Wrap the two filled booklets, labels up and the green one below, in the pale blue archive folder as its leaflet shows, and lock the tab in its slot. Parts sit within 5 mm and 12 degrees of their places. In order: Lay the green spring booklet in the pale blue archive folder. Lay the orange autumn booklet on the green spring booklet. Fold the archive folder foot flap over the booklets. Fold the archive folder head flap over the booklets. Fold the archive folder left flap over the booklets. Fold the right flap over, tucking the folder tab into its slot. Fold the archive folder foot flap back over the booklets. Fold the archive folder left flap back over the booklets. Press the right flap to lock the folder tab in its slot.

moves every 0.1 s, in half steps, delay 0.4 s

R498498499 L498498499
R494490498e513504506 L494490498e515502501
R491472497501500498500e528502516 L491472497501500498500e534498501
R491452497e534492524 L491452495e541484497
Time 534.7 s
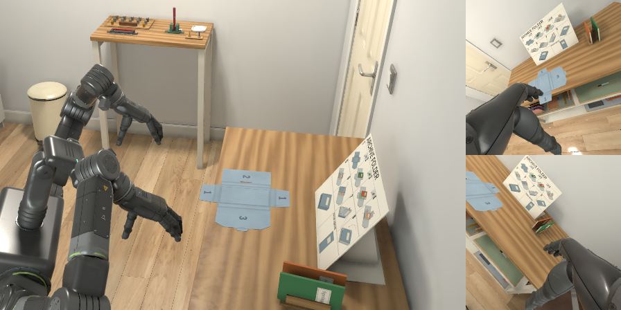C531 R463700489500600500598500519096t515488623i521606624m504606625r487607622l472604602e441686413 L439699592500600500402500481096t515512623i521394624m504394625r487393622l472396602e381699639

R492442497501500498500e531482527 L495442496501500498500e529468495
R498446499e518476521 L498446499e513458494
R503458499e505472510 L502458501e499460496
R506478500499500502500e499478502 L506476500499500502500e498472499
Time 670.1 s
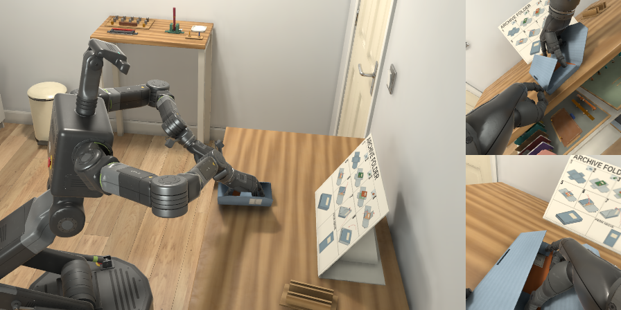C531 R523763618507594534600494498077t515482620i516606624m506544574r490540566l479539560e468702529 L489768650518597486406521526000t533422595i528390621m505460564r490462559l478462555e431730739

L496498486506500500500
L497504489
R496506499500500500500 L499508491
R496500499500500506500t496502500 L497514495i501501500
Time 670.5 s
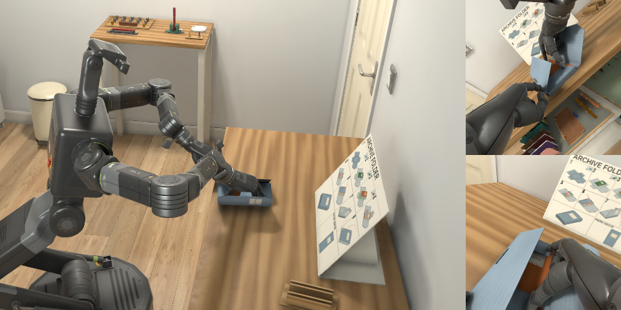C531 R523763618507594534600493498077t514483620i515606624m506544574r490540566l479539560e468702529 L488765649520598493406521526000t533422595i529389621m505460564r490462559l478462555e434727736

R498494499499500510500 L497518497
R498492499499500508500 L498514499i500502501
L497510501
Rt503502503 Li500503502
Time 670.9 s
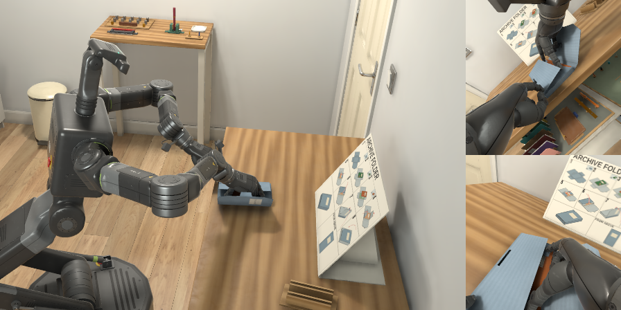C531 R523763618505594534600496498076t514483620i515606624m506544574r490540566l479539560e468702529 L488767646520598494406521526000t533422595i530389621m505460564r490462559l478462555e436727733

R499496502t504502503 Li500504502
Rt504503502 Li499505502
R500498500499498496500 Li499506502
R499502497501494492500 L499506504
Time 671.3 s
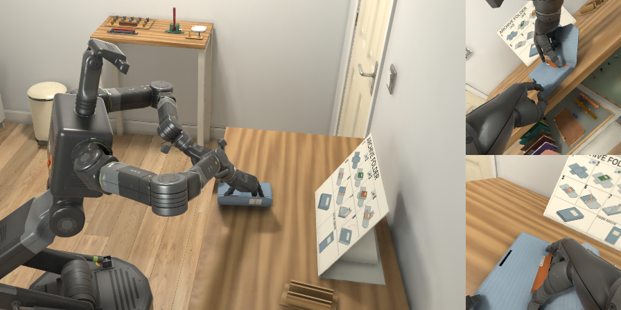C531 R523763617501594534600500498075t511485621i515606624m506544574r490540566l479539560e468701529 L488768646521597494406522526000t533422595i530387620m505460564r490462559l478462555e436729733

R499504496501494492500 Li499506503
R503502497500496494500 L498504506i499507503
R507496498499498502500 L498506506
R511488497498500512500t496501500
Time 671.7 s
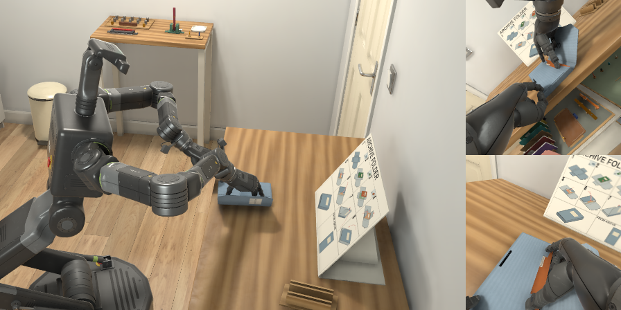C531 R523763617503594534600498498071t515488623i515606624m506544574r490540566l479539560e468701529 L488768646522597494406523526000t533422595i529388620m505460564r490462559l478462555e436729733

R522476499499502523500e506472519 L499508504
R532468500499502529500 L497510503i499507503
R543466504498502533500t500500501
R549470506497500535500
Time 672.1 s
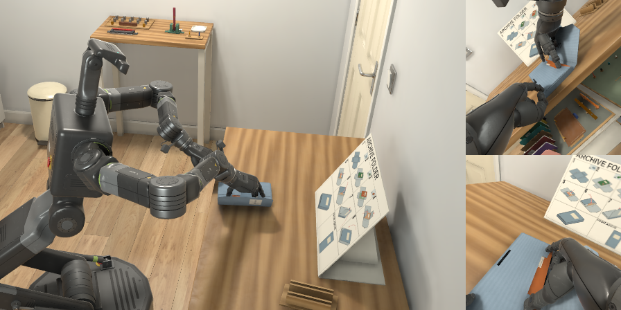C531 R524763617503594534600497501072t517487622i515606624m506544574r490540566l479539560e468702528 L488767647522597494406522526000t533422595i529389621m505460564r490462559l478462555e436728734

R547474518491498533500 L499510504i499507502
R541482530483494532500t501500500 Li499506502
R529490546474492527500 Li499507502
R520498555469490523500 Li498509503
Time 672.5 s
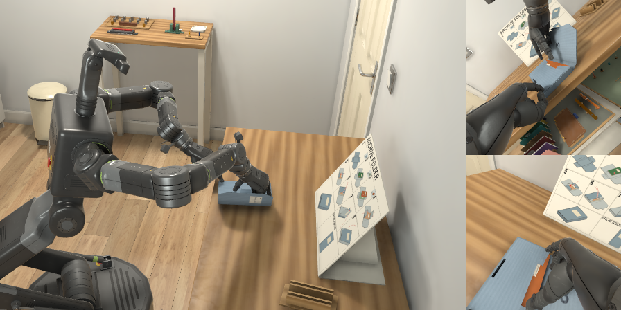C531 R530757616484593533599517500072t514488623i515606624m506544574r490540566l479539560e470697533 L488767647522597494406523526000t533422595i529388621m505460564r490462559l478462555e436729734

R510506558469488517500e536492621
R504518556469486511500e525498614
R496522543473488504500e515500587 Li498509503
R489520528
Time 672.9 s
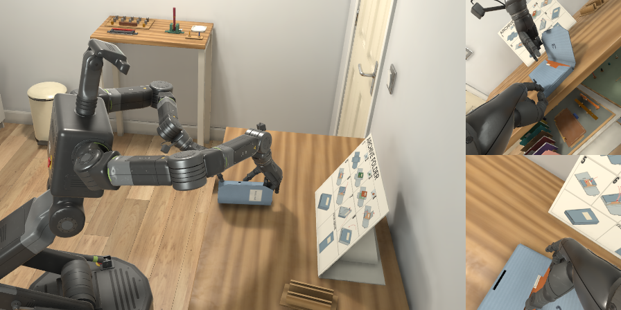C531 R537755622464591521593537500072t515488623i515606624m506544574r490540566l479539560e478694549 L488767647522597493406523526000t533422595i530389621m505460564r490462559l478462555e435729734

R485512512 Li498510503
R482506503
R483500501 Li500509503
R485498501
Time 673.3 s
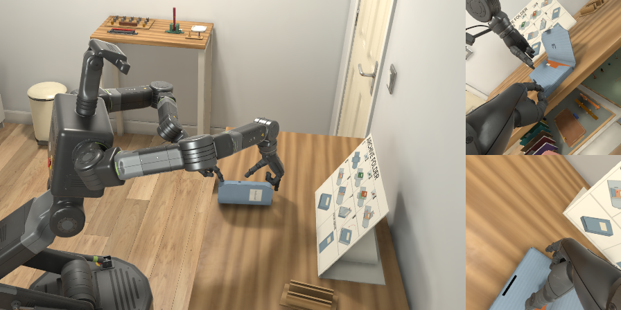C531 R537759632456590500590544500072t515488623i515606624m506544574r490540566l479539560e484693572 L488767647522597493406523526000t533422595i528389621m505460564r490462559l478462555e436729734

R487498500
hold
R503498499i501498501
R516496501
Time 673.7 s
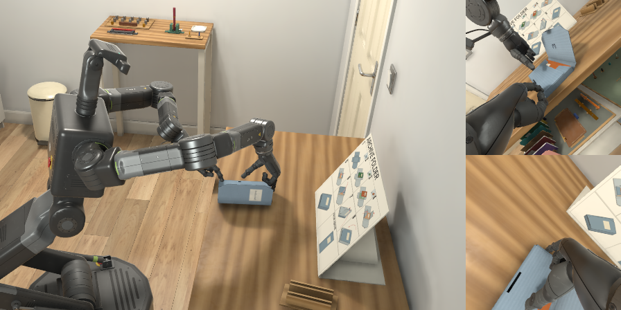C531 R534760632456590500590544500072t515488623i515606623m506544574r490540566l479539560e484693571 L488767647522597493406523526000t533422595i527390621m505460564r490462559l478462555e436729734

R521496501 Li501509503
R515496501
hold
Ri500501500
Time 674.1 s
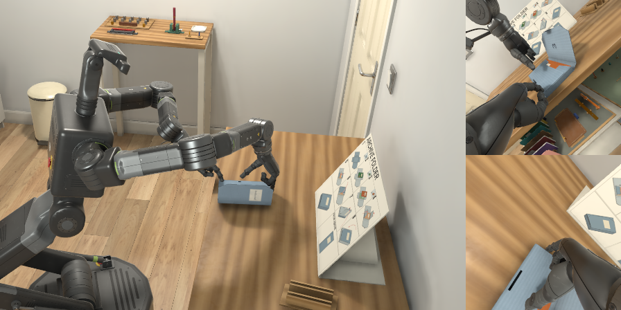C531 R534760632457590500590543500072t515488623i515606624m506544574r490540566l479539560e484693570 L488767647522597493406523526000t533422595i528390621m505460564r490462559l478462555e436729734

hold
hold
hold
hold
R499498497
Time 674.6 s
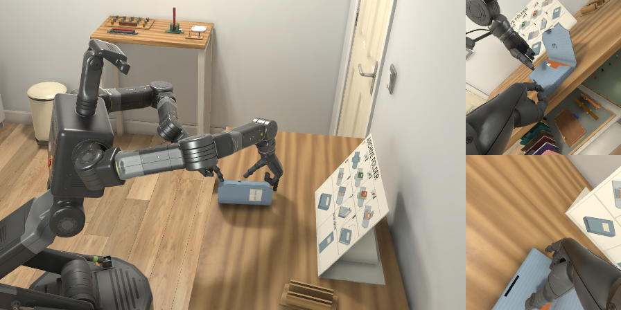C531 R537759632456590500590544500071t515488623i516605624m506544574r490540566l479539560e484694572 L488767647522597493406523526000t533422595i529390621m505460564r490462559l478462555e436729734

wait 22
Li500509503
hold
hold
hold
hold
hold
hold
R506490500501492496500t500508502i500497501
R514482496501484492500t499514501i499492501
R523472493502476488500t500515500i500488501
R526466492503468484500t500512495i500490500
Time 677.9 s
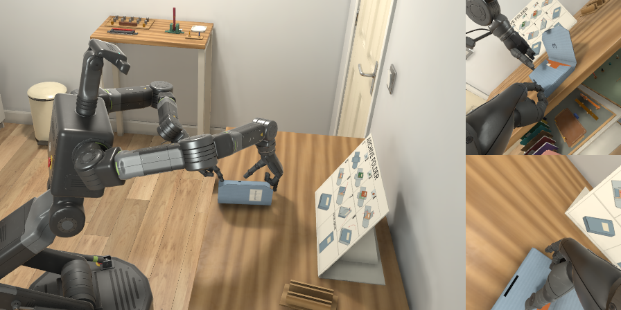C531 R537759632456590500590544500071t515488623i516604624m506544574r490540566l479539560e484694572 L488767647522597493406523526000t533422595i529390621m505460564r490462559l478462555e436729734

R527462490504464482500t500511488i500494498e495490484
R521460486504462482500t501511484i500493490
R513460481505464485500t500505491i501489483
R504462476507464485500t500505493i501490484
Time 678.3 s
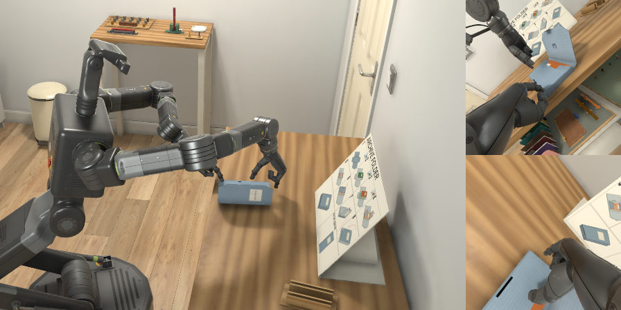C531 R541755630463593495592537514048t515504623i515591626m506544574r490540566l479539560e484693570 L488767647522597493406523526000t533422595i529390621m505460564r490462559l478462555e436729734

R494462473509464484500t500504497i500500502m500500499r500500499l500500499
R489462469509462486500t500501498i499502501m500499500
R485462468511464487500t500500501i500498498
R485462468511464487500t500505500i501490491m500500498r500500498l500500498e480504441
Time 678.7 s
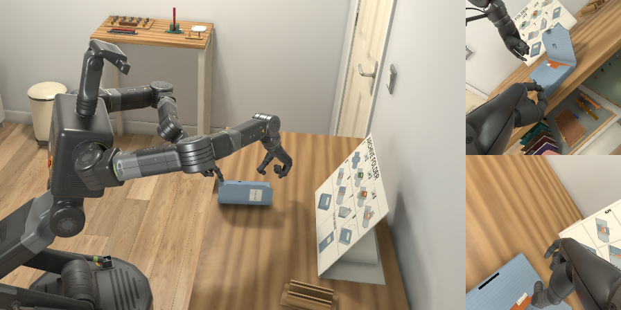C531 R545749628474596491590528535033t516514610i516580613m506544574r490540566l479539560e483692566 L488767647522597493406523526000t533422595i529390621m505460564r490462559l478462555e436729734

R484462467511462487500t500501499i500499495m500501500r500500501l500500501
R484464467510462489500t500502499i500501501r500500501l500500501
R484472467510464489500t500497499i500503500m500500501
R484478467511464491500t500498500
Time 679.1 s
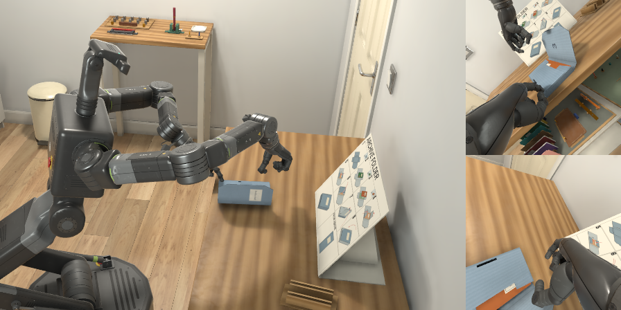C531 R543741621488599492579514560027t516517608i516576609m506543574r490540565l478539559e478692551 L488767647522597493406523526000t533422595i529390621m505460564r490462559l478462555e436729734

R480484466511462491500i500500499
R478490465513462492500
R475498467513462492500
R475504468515462494500
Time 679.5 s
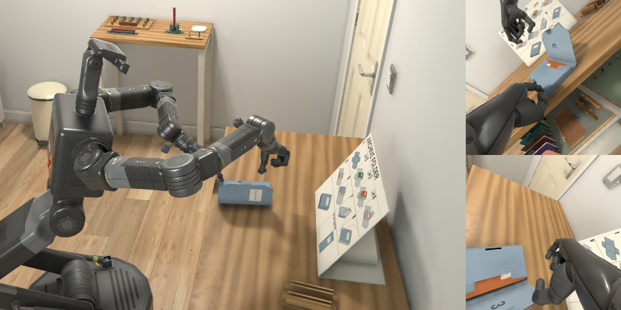C531 R541735614497600498562504578028t516517607i516577608m506544574r490540566l478539560e475696540 L488767647522597493406523526000t533422595i529390621m505460564r490462559l478462555e435729734

R474512470515462494500e484530467
R474524477515464494500e484528472 Li501509503
R476550490512470496500
R479568506509476499500
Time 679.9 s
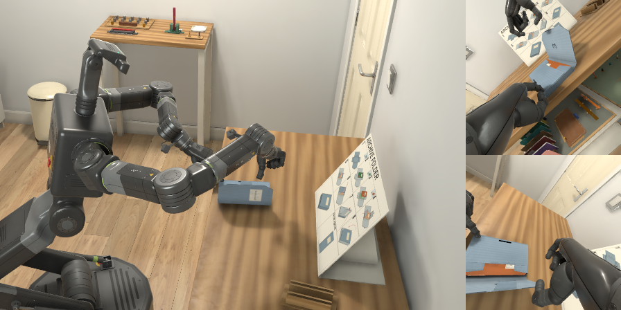C531 R537735609503600505543494590028t516517607i516577608m506544574r490540566l478539560e472700534 L488767647522597494406523526000t533422595i529390621m505460564r490462559l478462555e435729734

R487554525506486500500
R494524544
R495496559500498500500
R495488566 Li500508503
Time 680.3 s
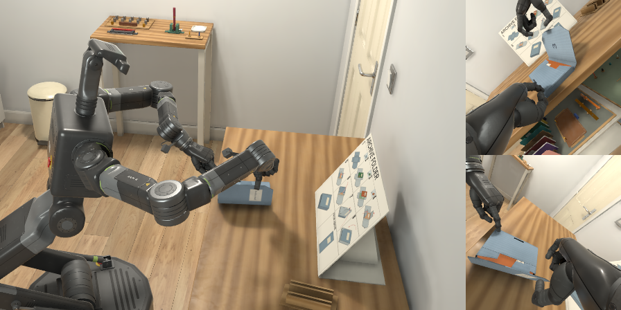C531 R532742605504599515521485597028t516517607i516577608m506544574r490540566l478539560e468706528 L488767647522597494406523526000t533422595i529390621m505460564r490462559l478462555e435729734

R497488573496500499500e529480546
R498496577e530478550
R497508579496500501500
R498520575496502501500 Li500508503
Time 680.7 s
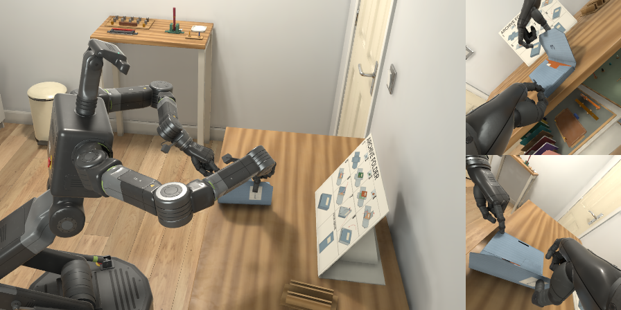C531 R531746616503599516516483597028t516517607i516577608m506544574r490540566l478539560e472709532 L488767647522597493406523526000t533422595i529390622m505460564r490462559l478462555e435729734

R498530569
R498534558 Li499507502
R496524537 Li499508502
hold
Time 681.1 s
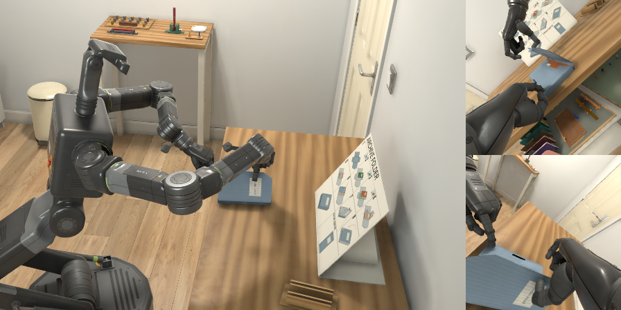C531 R531747629502599514517486598028t516517607i516577608m506544574r490540566l478539560e477706539 L488767647522597493406523526000t533422595i529390622m505460564r490462559l478462555e435729734

hold
R498498499
hold
R498506506 L497508501
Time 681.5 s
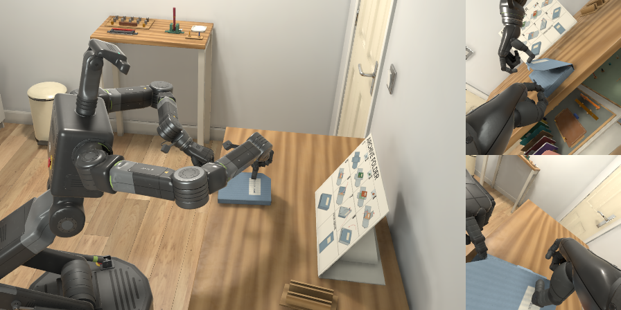C531 R531752638503599513517487598028t516517607i516577608m506544574r490540566l478539560e481707547 L488767647522597493406523526000t533422595i529390621m505460564r490462559l478462555e436729734

R499518516500498500500 L496502501
R499530523 L496498499
R499534523
R497526516
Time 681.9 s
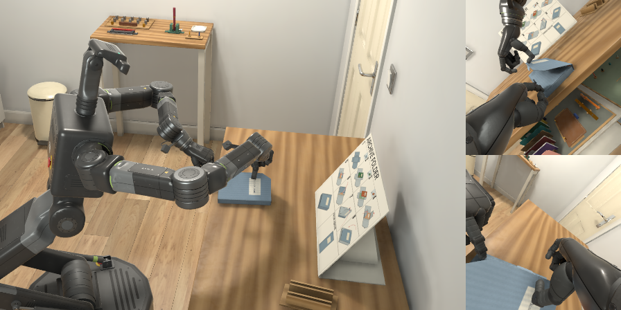C531 R531752638503599513517486598028t516517607i516577608m506544574r490540566l478539560e481707547 L488767647522597493406523526000t533422595i529390621m505460564r490462559l478462555e436729734

R495514509
Re501496504 Li501506502
hold
Li501505502
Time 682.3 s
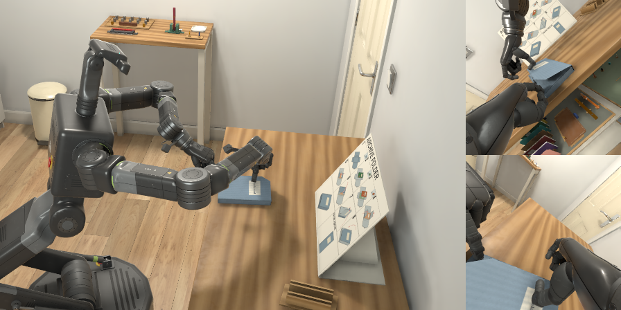C531 R532758642502599513516487598028t516517607i516577608m506544574r490540566l478539560e482710550 L488767647521598494406522526000t533422595i528392622m505460564r490462559l478462555e436728733

hold
R497500501
R496506505
R496514507 Li500505501
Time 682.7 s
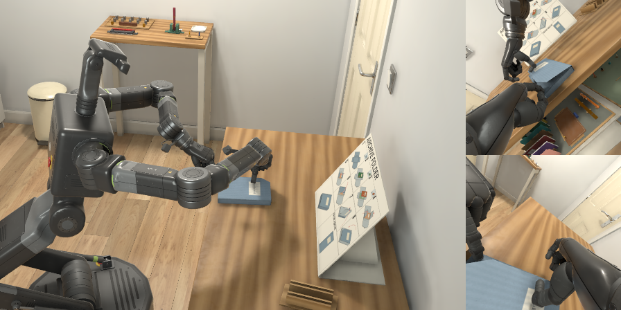C531 R531759643503599513516486598028t516517607i516577608m506544574r490540566l478539560e483709550 L488767647521598494406522526000t533422595i529392622m505460564r490462559l478462555e436728733

R496520507
R498520506 Li500504501
R497518503
R497516501
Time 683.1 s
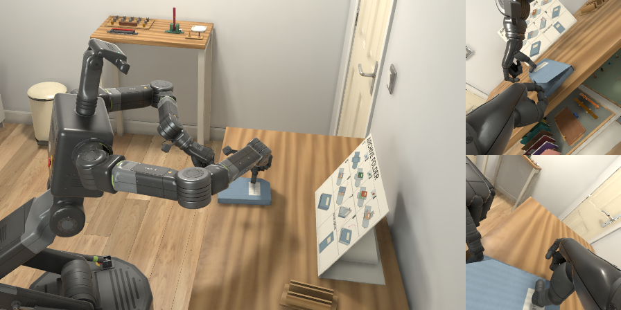C531 R531761643503599513516486598028t516517607i516577608m506544574r490540566l478539560e483710551 L488767647521598494406522526000t533422595i529391622m505460564r490462559l478462555e436728733

R498512499 Li501504501
R498508499
R498508499
hold
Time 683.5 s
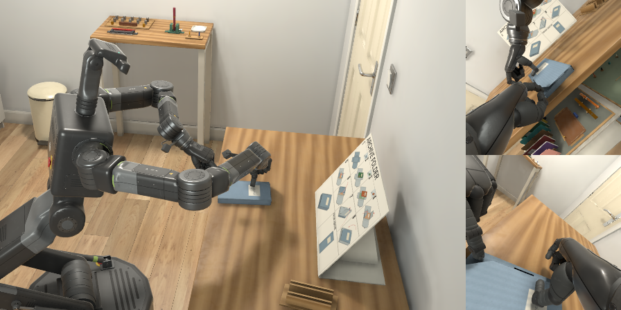C531 R531764644503599513517486598028t516517607i516577608m506544574r490540566l478539560e483712551 L488767647521598494406521526000t533422595i529391621m505460564r490462559l478462555e436728733

Li500504502
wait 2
R497506501t500499500
R497498501
R497488501
R498476499
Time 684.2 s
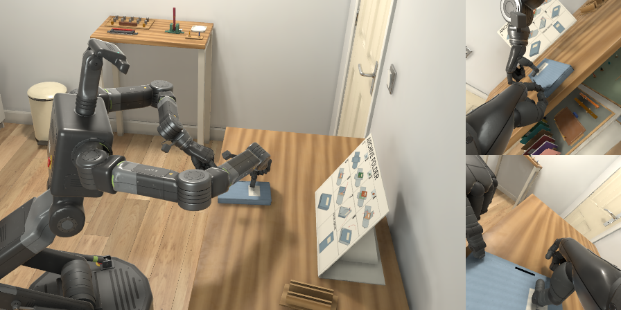C531 R531765644503599513517487598028t516517607i516577608m506544574r490540566l478539560e483712551 L488767647521598494406521526000t533422595i529390622m505460564r490462559l478462555e436728733

R498470499 Li501504501
hold
R497490501 Li501503501
hold
Li500503501
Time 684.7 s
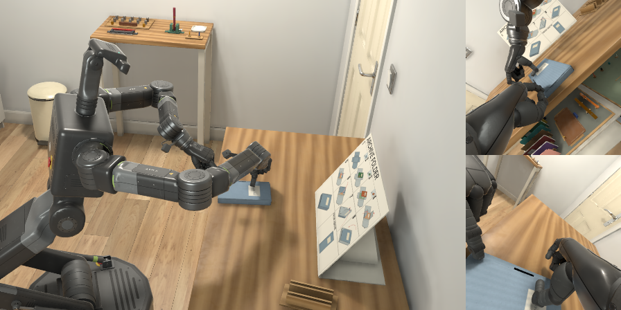C531 R531763644503599513517487598029t516517607i516577608m506544574r490540566l478539560e483712551 L488767647521598494406522526000t533422595i529391622m505460564r490462559l478462555e436728733

hold
hold
R498480487 L496484505
R499460472e491482482 L494460511
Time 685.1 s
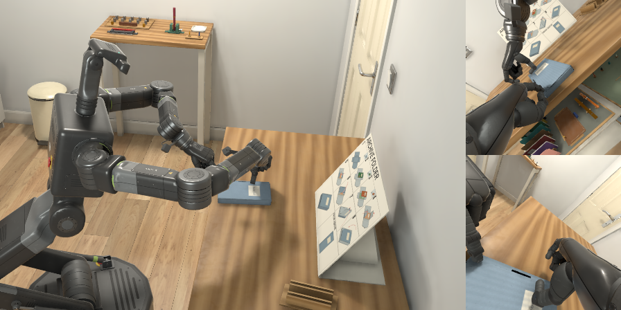C531 R531761644503599513517486598029t516517607i516577608m506544574r490540566l478539560e483711551 L488767647521598494406521526000t533422595i529390621m505460564r490462559l478462555e436728733

R499432451e484474467 L487434527
R497418440e479470461 L477420543i500498499e473446537
R498416436e477476461 L470422551i500497499
R497424446e480478470 L471432549
R499446460 L477454537
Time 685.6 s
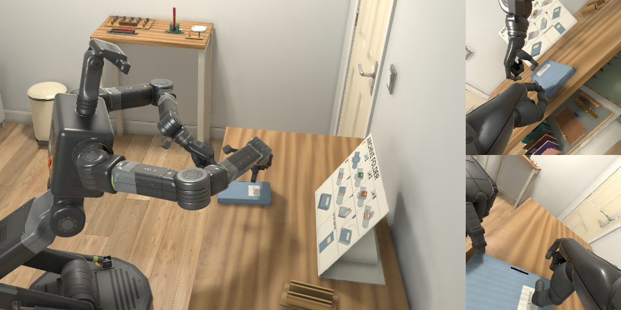C531 R531757640503599513517486598029t516517607i516577608m506544574r490540566l478539560e482710549 L487762648520598494406521526000t533422595i529393622m505460564r490462559l478462555e436726734

R500466475 L485468525
R499484489 L492486512
R499492497
hold
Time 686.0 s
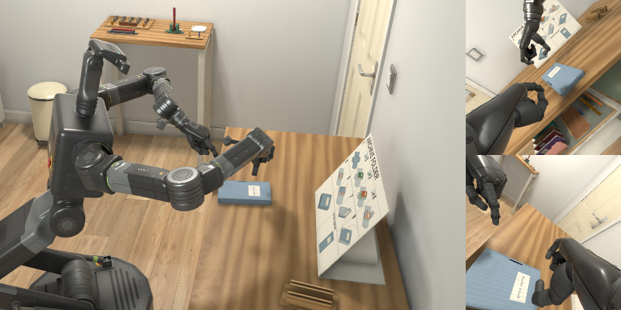C531 R531740628503599514516486598029t516517607i516577608m506544574r490540566l478539560e477703541 L482748658520598494406521526000t533422595i529390621m505460564r490462559l478462555e428715743

hold
hold
hold
hold
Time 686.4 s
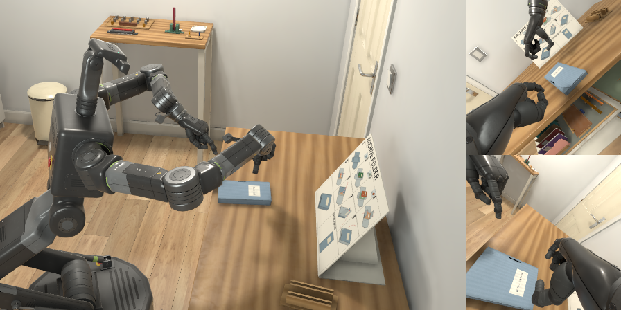C531 R531738626503599513516486598029t516517607i516577608m506544574r490540566l478539560e476703540 L481746659520598495406520526000t533422595i529390621m505460564r490462559l478462555e427715744

R497498503
hold
hold
hold
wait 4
